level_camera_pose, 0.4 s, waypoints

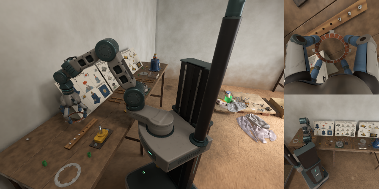R -421 518 674, -1 100 0, -100 -1 5, 100, tips 0 -59 157, 60 0 158, 0 60 158, -59 0 157. Base. Camera 617, 0 49 87, 100 1 0
R395630419499600500400499505100t500500500i500500500m500500500r500500500 B500500500

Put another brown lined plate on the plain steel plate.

R419627448500600500401500511085t500513499i479500498m500480498r519500498
